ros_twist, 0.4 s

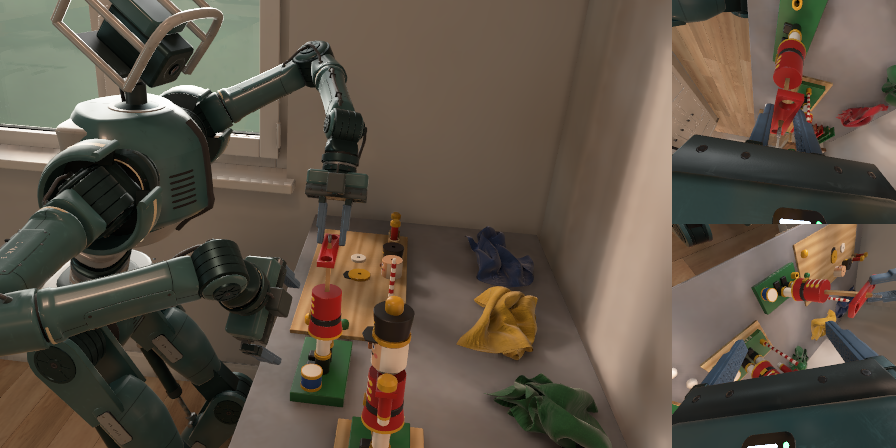R 356 -284 979, 26 63 -73, 10 73 67, 110. L 404 -60 1016, -1 -50 -86, 100 0 -1, 29. Base. Camera 500 -1062 1501, -8 91 -41, 99 11 5

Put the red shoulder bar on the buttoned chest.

right_twist: {linear: {x: 0.000, y: 0.000, z: 0.000}, angular: {x: 0.00, y: 0.00, z: 0.00}}
right_gripper: {position: 0.110}
left_twist: {linear: {x: 0.001, y: -0.001, z: -0.163}, angular: {x: 0.00, y: 0.00, z: 0.00}}
left_gripper: {position: 0.021}
cmd_vel: {linear: {x: 0.000, y: 0.000}, angular: {z: 0.000}}
